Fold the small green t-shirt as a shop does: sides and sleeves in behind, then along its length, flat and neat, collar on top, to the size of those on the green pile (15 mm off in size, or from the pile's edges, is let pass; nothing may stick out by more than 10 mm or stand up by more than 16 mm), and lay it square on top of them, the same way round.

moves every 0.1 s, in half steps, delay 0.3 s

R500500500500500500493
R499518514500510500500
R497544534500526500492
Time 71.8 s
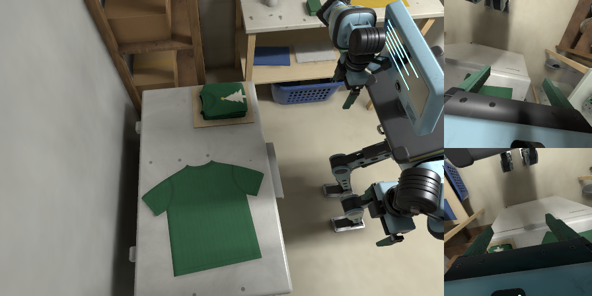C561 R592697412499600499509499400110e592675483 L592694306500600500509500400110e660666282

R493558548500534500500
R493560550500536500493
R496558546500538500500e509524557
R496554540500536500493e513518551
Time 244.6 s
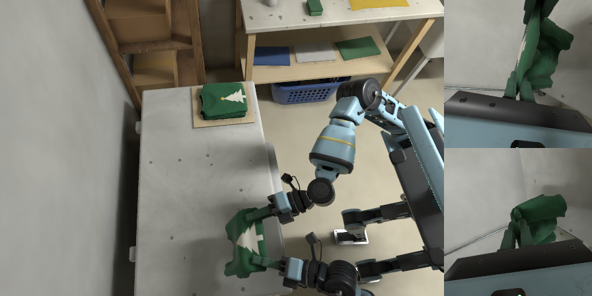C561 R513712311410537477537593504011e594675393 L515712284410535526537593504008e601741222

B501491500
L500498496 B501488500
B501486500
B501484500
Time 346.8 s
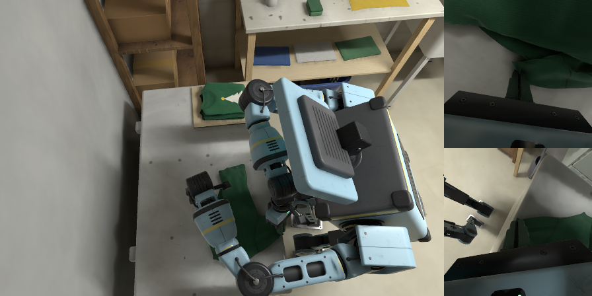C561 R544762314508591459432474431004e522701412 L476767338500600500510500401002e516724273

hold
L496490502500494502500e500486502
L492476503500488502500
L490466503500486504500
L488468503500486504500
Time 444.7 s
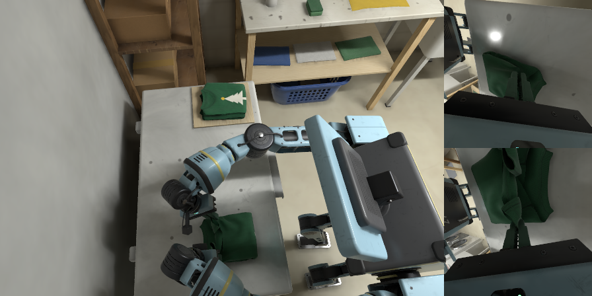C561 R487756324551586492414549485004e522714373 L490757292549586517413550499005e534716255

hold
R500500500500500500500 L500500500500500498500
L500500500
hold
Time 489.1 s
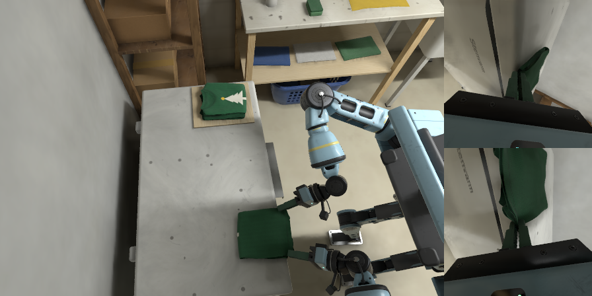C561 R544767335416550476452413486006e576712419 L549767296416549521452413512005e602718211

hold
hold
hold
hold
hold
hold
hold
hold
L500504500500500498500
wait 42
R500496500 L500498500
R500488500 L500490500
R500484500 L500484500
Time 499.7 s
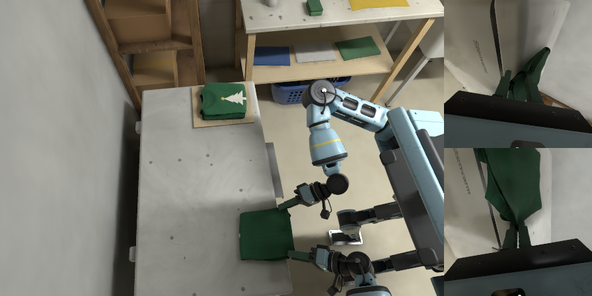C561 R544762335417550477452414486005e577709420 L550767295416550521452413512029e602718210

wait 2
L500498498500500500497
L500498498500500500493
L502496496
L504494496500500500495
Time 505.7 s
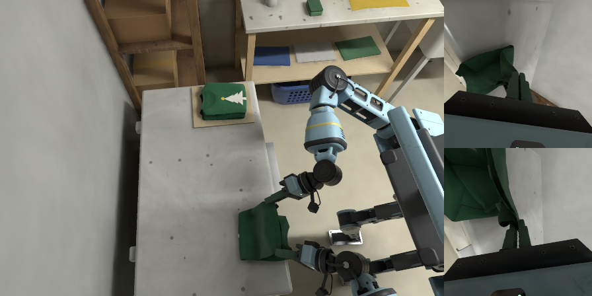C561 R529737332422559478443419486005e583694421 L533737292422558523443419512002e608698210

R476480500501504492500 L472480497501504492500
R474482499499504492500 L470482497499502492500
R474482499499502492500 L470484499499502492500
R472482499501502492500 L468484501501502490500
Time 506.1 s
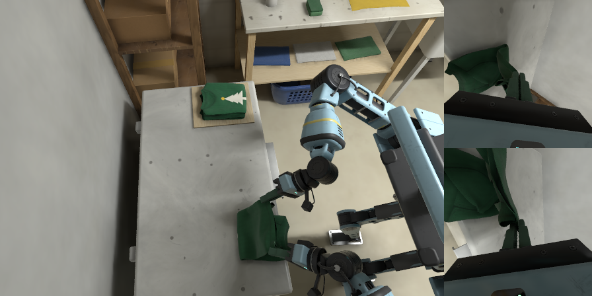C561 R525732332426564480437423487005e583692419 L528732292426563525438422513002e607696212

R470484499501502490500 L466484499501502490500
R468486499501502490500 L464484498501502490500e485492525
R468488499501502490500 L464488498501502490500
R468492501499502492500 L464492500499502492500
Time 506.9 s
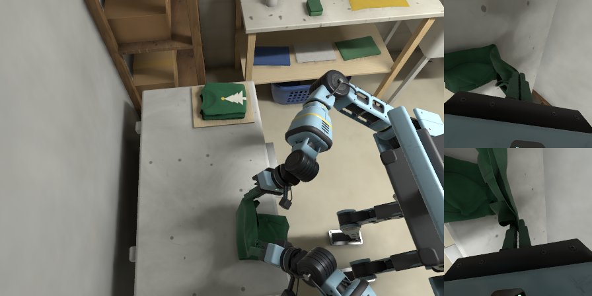C561 R512726332434573483427432489005e580692412 L514726292436572528429431515002e601694221

R466498501500504496500 L462498500500502496500
R468500501500502496500 L464500500500502496500
R468500501500502496500e495500473 L464500500498502496500
R470502501 L466502501498502496500
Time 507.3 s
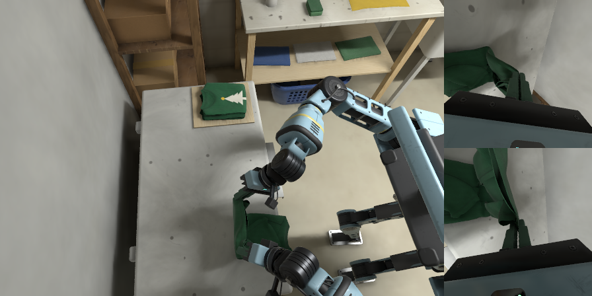C561 R504726332438577484424436490005e578693407 L505726292440575529426435516002e597697227

R472502499500502500500 L468504501e485506533
R472508499 L470510499e487506527
R474512499 L472512501500502502500e487508525
R476516502500502500500 L472514501
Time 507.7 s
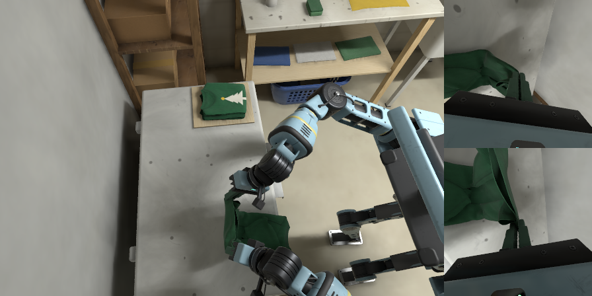C561 R497726332440578485422438491005e577694401 L498726292443577530424437518002e592699235

R480514502 L476514500
R488508501 L486508501
L494502499500500500500
hold
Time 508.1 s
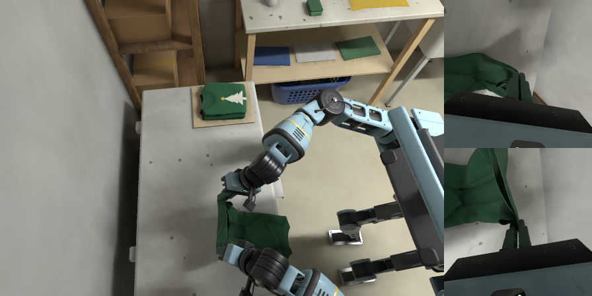C561 R492728332440579486422439492005e575696397 L491728292443577530425437519002e589701241

hold
hold
hold
hold
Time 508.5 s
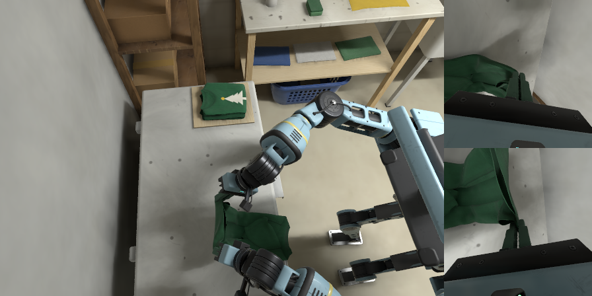C561 R490729332440579486422438492005e575697396 L489729292443577531425437519002e588702243

B502500500
B510499500
B523497500
L494506499500500498500 B534496500
B534497499
B521498499
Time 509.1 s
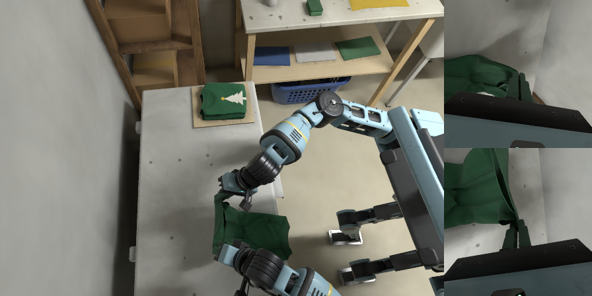C561 R489729332439578486422438492005e573697397 L488729292443576531425437519002e587702243

hold
hold
hold
hold
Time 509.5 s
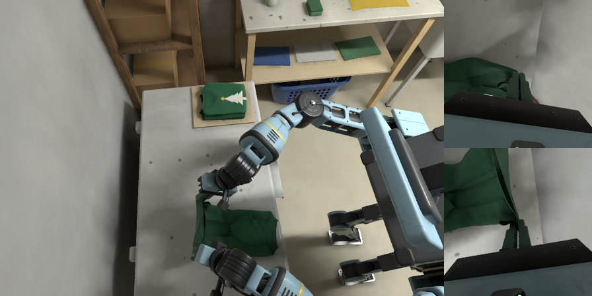C561 R474731333440579487421439493005e560697397 L473731292444577531424438519002e573702243

hold
hold
hold
hold
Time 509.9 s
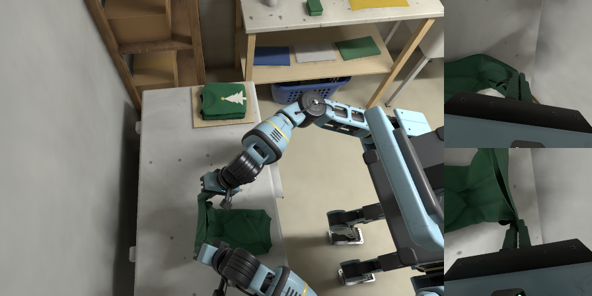C561 R476729333440578486422438493005e561697397 L475729292444577531424437519002e574702243

hold
hold
hold
R494512501500500502500 L496512502500500502500
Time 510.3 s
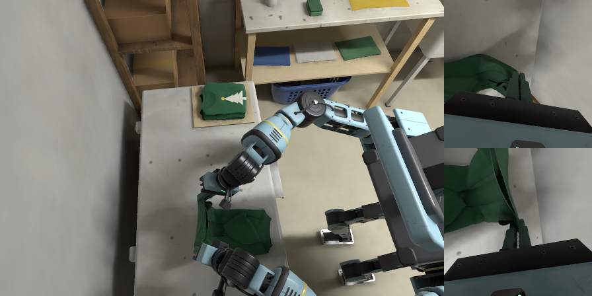C561 R476729333440578486422438493005e561697397 L475729292444577531424437519002e574702243

R488524503500498504500 L491524505500498504500
R485528505499498506500 L491528505499498506500
R489522505499498506500 L493524505501498506500
R496516502499498506500 L498518504501498506500
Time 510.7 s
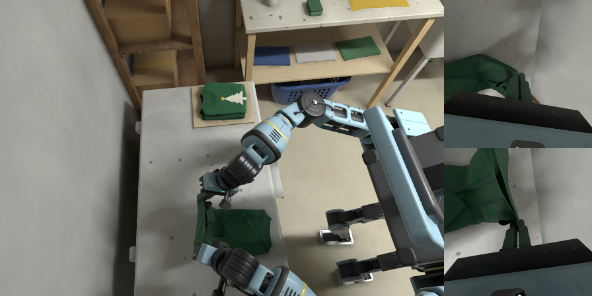C561 R475731333439578486422438492005e560699397 L474731293443576531425436519002e574704243

R496510502499498506500 L500510502499498506500
R500504502 L502502500
R506496503500500502500 L508496501
R516488500 L516488500
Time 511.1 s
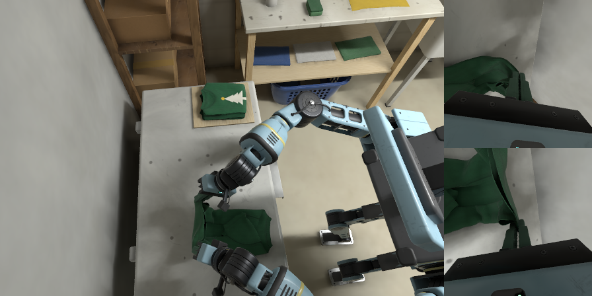C561 R473735334436575485425434492005e560701399 L473736294439574530428433517002e574705241

R524484498 L524484500
R528484499 L530484499
R530486501 L532486499
R530490501 L528490499500500500500e518478476
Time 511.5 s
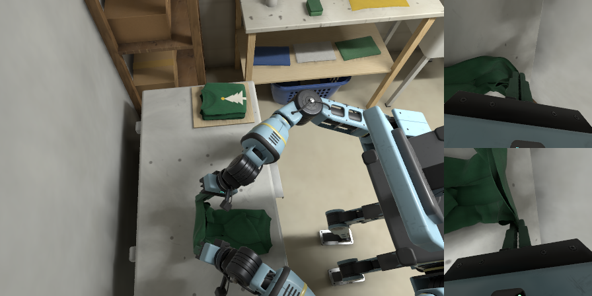C561 R475734334434574485426433491005e561699402 L475734294438573529429432517002e575703237

R528494501500500502500 L528496501500500502500e516480477
R528498503 L528498501e514490477
R528500501500500502500 L528498501500500502500
R528498501502500504500 L528498501502500504500
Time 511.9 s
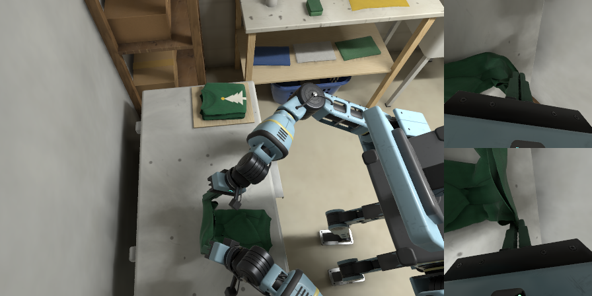C561 R481732334434574484426433491005e562697405 L481732294438572529429432517002e578700233

R528498499502500504500 L528498501502500504500
R526500499500500504500 L526500501500500502500
R524500500 L526500501500500502500
R524500500500500502500 L524502500500502504500
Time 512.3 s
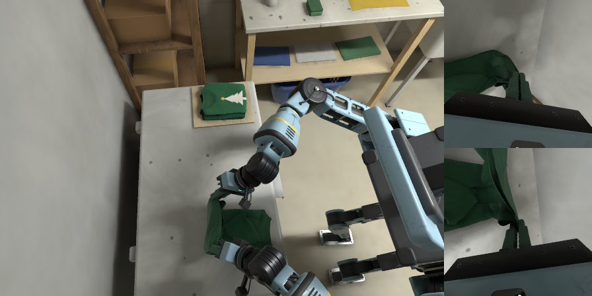C561 R487731334432572485428431491005e564695409 L487731294436571529431430516002e581698228

R522502500500500504500 L522504500500502504500
R522508500500500504500 L522506500500500504500
R520510500e505494509 L522508500
R520512500502500502500 L520512500500500502500
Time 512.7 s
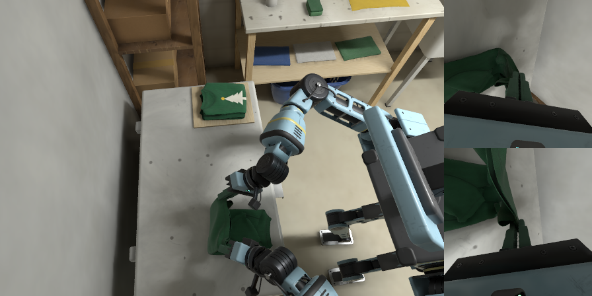C561 R493731334431570484430429491005e565694412 L493731294434569529433428517002e584698223

R518512500502500504500 L518514500500500502500e509496489
R516512500500500504500 L516514500500500504500
R516512502 L516510502
R510508501 L510508501
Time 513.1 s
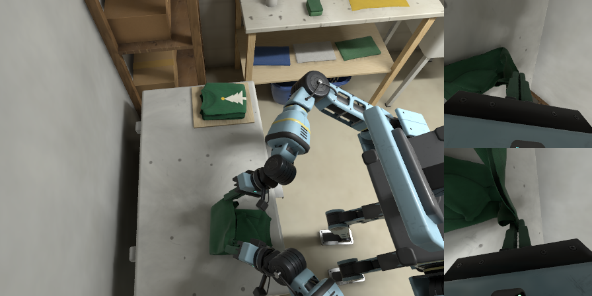C561 R498733334429568485432427491005e566694414 L498733294432567529434426517002e586698220

hold
hold
hold
R500500500
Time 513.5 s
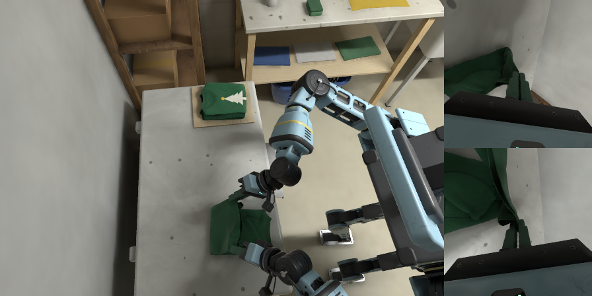C561 R501736334427567484433426491005e566694416 L501736294431566529436425517002e587697218

hold
hold
R502500500500500502500 L502500500
hold
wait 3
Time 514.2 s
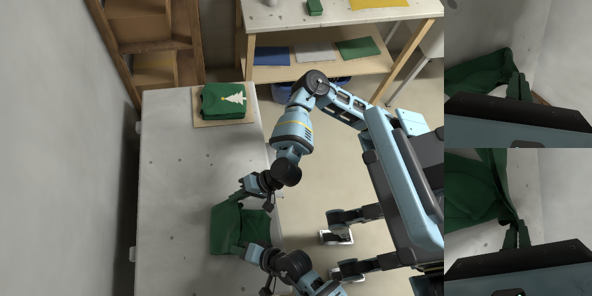C561 R501736334427567484434425491005e566694416 L501736294431566529436425517002e588697218

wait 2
R508500499 L508500499500500502500
R516500500500500502500 L516500500502500504500
R520498500500500504500 L520498500502500504500
R520498500500500504500 L520498500500500504500
R520500502502500504500 L520500500
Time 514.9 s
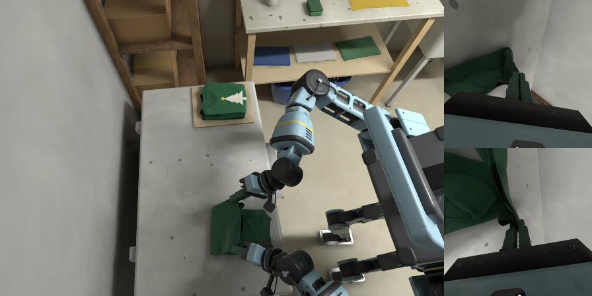C561 R502736334427566484434425491005e566694416 L502736294430565529436425517002e588697218

R520502502 L522502500500500502500
R520504500500500502500 L522504500500500504500
R522508500500500504500 L522508500500502504500e509498491
R522514500500500504500 L520514500
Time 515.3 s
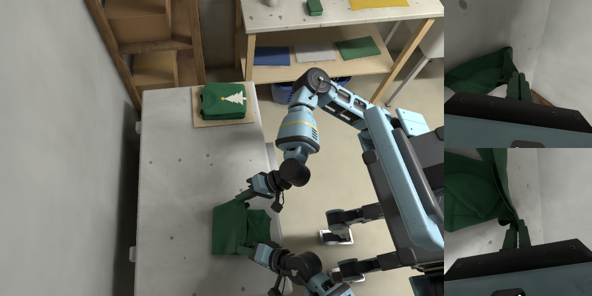C561 R507736334425564485436423491005e567693417 L507736294428563529438423517002e590697215

R520516500500500504500 L520516500500500502500
R518516500 L518516502500500504500
R516516500500500502500 L516514502502500504500
R514516499502500504500e500498498 L514516499500500504500
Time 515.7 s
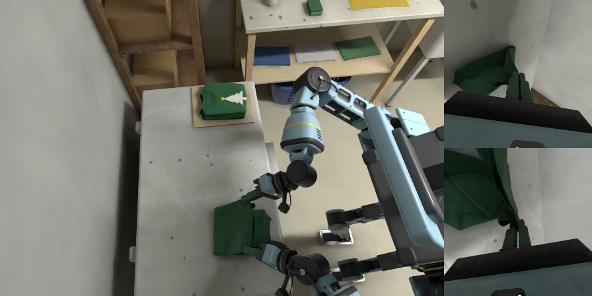C561 R512738334423562484439422491005e568694418 L512738294427562529440422517002e592698213

R512516499 L514516499500500504500
R512514499500500504500 L512516501
R510514501 L510514501500500502500
L506508501500500502500
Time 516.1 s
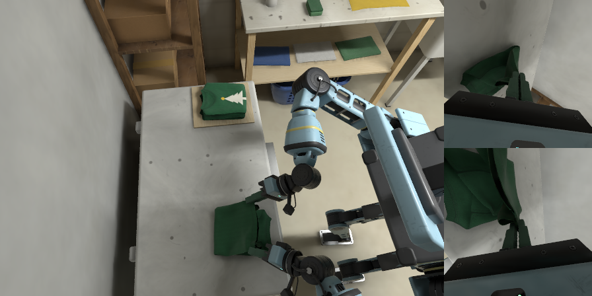C561 R515741334422560484441420491005e567694419 L515741294425559529443420517002e593700211

R500502500
L500500500
hold
hold
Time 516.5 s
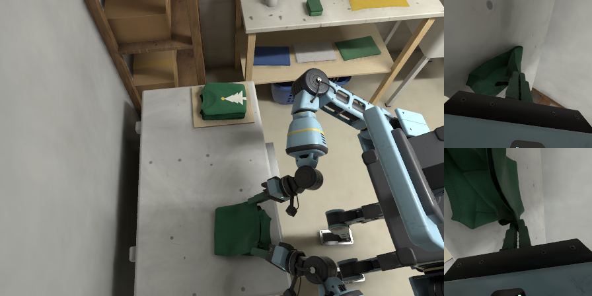C561 R517743334421559484442419491005e567695418 L517744294424558529444419517002e593702210

R502496500 L500496500
R502494500 L502494500
R502492500 L504492498
R504492500 L504492498
R506492501 L504492500
R506494501500500502500 L506494501
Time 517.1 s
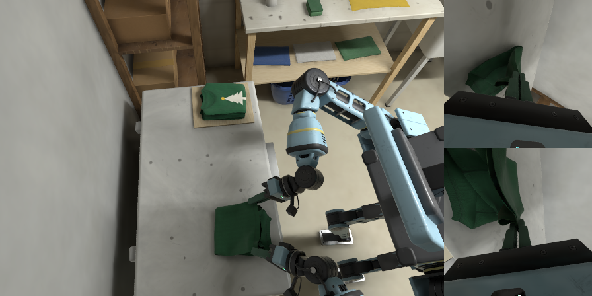C561 R517743334421559484442419491005e567695418 L517743294424558529444419517002e593702210

R506498501 L506498501500500502500
R506500499500500502500 L506500499
R508498499 L508500499500500502500e504494498
R508498499500500502500 L508498501500500502500
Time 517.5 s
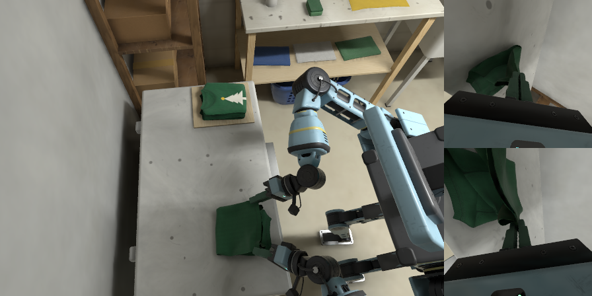C561 R518741334420558484442419491005e567694419 L518741294424558529444419517002e593701209

R504500500
hold
hold
hold
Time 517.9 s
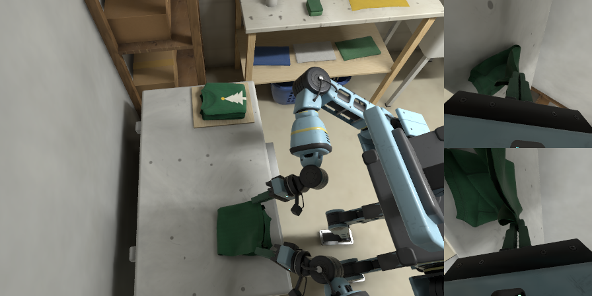C561 R520741334420557484443418491005e568694419 L520741294423557529446418517002e594700209

hold
R504504500498502500500 L504506500504498500500
R506510499494506501500 L506510501506496501500
R508514499492506501500 L508512501508494499500
R508514499492506501500 L508514503508494499500
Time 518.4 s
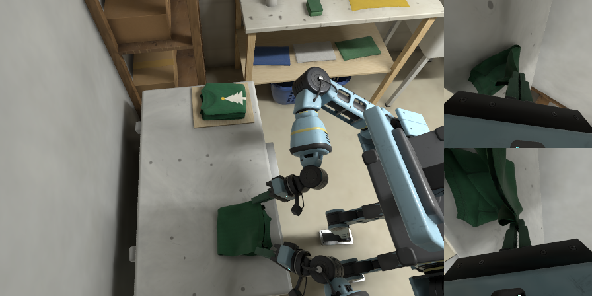C561 R520741334420557484443418491005e568694419 L520741294423557529446418517002e594700209

R508514499490506501500 L508514503508494499500
R508516497490506501500 L508516501510494499500
R508514499490508501500 L508516501510494499500
R508516499490508499500 L510518501510492499500
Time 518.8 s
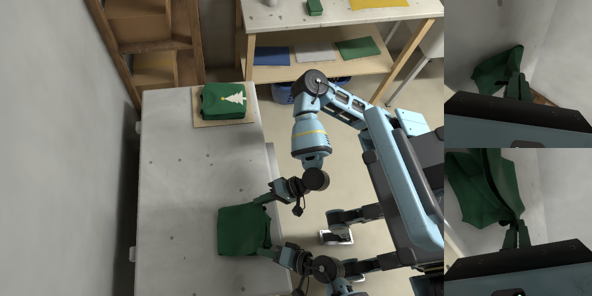C561 R521744334418556484444417499005e566696418 L522744295422556529445417509002e594703208

R508516499490506501500 L508516501510492499500
R508518499490506503500 L508516503510494499500
R508518499490508503500e493512493 L508516503510494499500
R506516497490508501500e494506495 L508516501510494501500
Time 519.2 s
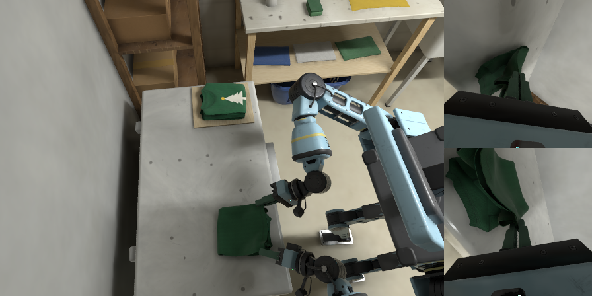C561 R523748333418555484444418509005e565699417 L523748295421554529444417500002e593707207

R506516497490506501500 L508516501510494501500
R506514499492506501500 L508516503508494499500
R506512499492506501500 L506512503508494501500e496508500
R506512499492504501500 L504512502508496501500
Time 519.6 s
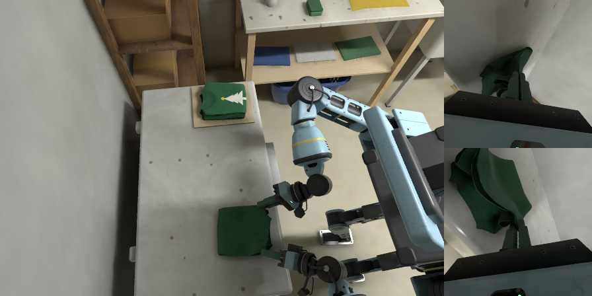C561 R525752333416552484446418518005e564702416 L525752295420552530444418491002e593712206

R504508500496502502500 L502508500
hold
hold
L500500500500498500500
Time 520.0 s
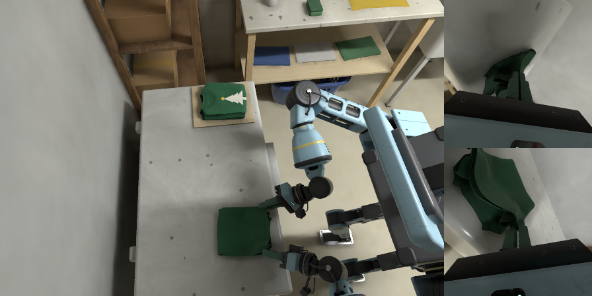C561 R526754333415550484447419525005e562705415 L526754295418550530444418484002e592715206

hold
R500502500 L502502500
R500506502 L502506498
R502508504 L500508496
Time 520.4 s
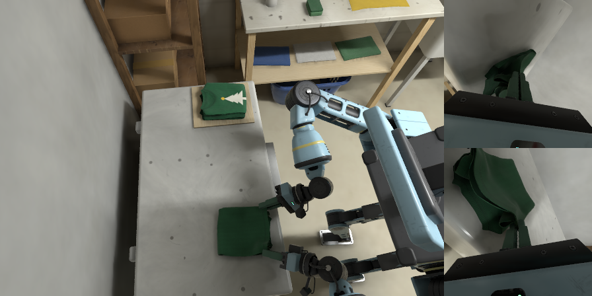C561 R526754333415550484448419525005e562706415 L526754295418550529445418483002e592715206

R502508504 L500508496
R500508504 L500508496
R500508504 L500508496
R502508504502498500500 L500508496498502500500
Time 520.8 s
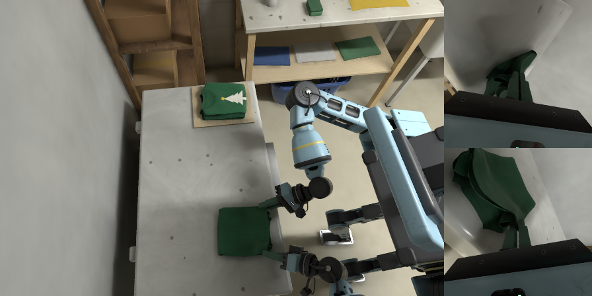C561 R526755333415550484448419525005e562706415 L526756295418550529445418484002e592716206

R502508502 L500508496
R500508502502500500500 L500508496498502502500
R500508502502500500500 L500508498
R500508502502498500500 L500508498498500500500
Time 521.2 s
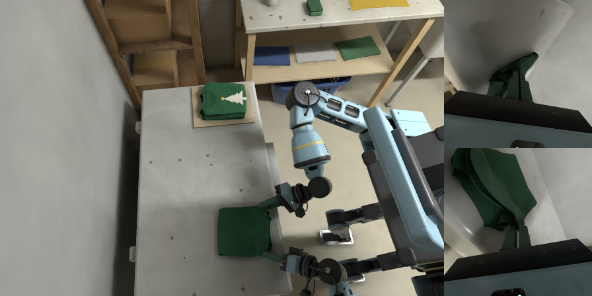C561 R527757334415550484448418524005e562707416 L527758294419550529444418485002e593717205

R502506502502498500500 L500506498498500500500
R502504502 L502504500
R500502500
L500500500
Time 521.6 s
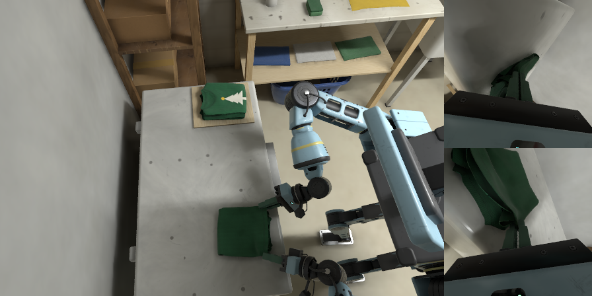C561 R527759335415550484447418522005e562708416 L527759293418550529445418486002e593718205

hold
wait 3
R500496500 L498494500
R498492500 L498490502
R498492498498502500500 L498488502502500500500
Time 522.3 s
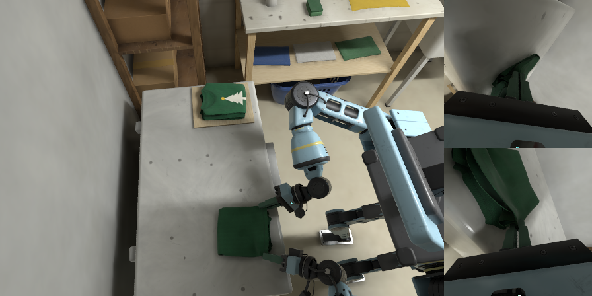C561 R527759335415550484447418522005e562708416 L527760293418550529445418487002e593718205

R496492498 L498488502
R496492496498502500500 L496488502502498498500
R496490496 L495488506
R498492496496500500500 L495490506502498500500
